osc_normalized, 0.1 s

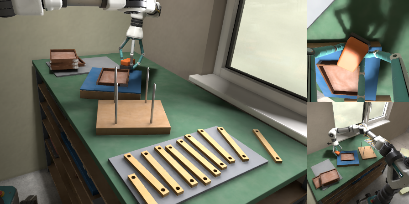R 441 -619 860, -12 13 -98, -66 -75 -1, 36, tips 0 -41 199, 6 15 194, -3 15 193. Base. Camera -809 -496 1290, 88 -18 -44, -16 -98 8

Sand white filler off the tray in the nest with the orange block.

[0.039, -0.061, 0.015, 0.000, 0.000, 0.000, 0.76, 0.000, 0.000, 0.000, 0.000, 0.000, 0.000, 0.000, 0.000, 0.000, 0.000, 0.000, 0.000]
